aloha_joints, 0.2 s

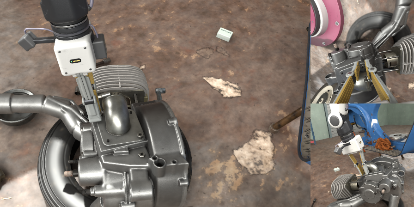R joints 20 108 55 -30 30 92, 419 -222 321, -24 -18 -95, 96 8 -26, 18. Camera 24 -275 871, 60 -11 -79, -4 -99 10
[0.354, 1.891, 0.953, -0.525, 0.527, 1.602, 0.13]

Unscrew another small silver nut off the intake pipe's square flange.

[0.361, 1.976, 0.711, -0.354, 0.750, 2.000, 0.19]
